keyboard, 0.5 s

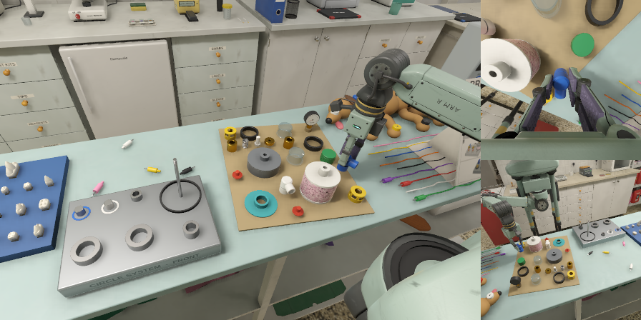R 313 469 521, 0 100 0, 63 0 77, 27. Base. Camera 558, 4 69 72, 100 -5 0

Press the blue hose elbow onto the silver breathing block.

> a35 r46 w3 q7 x11
